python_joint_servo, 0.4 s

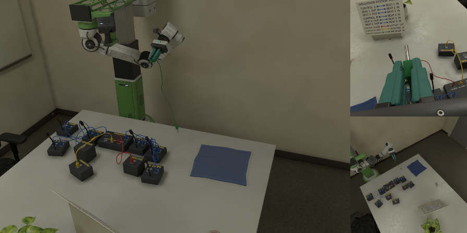R joints -110 64 29 77 -97 -103 -132, 504 512 612, 86 -14 -50, -16 -99 0, 14. Torso joints 561. Base. Camera 2154 1287 1314, -80 -32 -51, -35 94 -3
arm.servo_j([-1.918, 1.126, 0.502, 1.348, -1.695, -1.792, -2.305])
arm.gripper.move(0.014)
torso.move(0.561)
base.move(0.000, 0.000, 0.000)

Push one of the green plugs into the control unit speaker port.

arm.servo_j([-1.935, 1.093, 0.481, 1.386, -1.648, -1.718, -2.359])
arm.gripper.move(0.000)
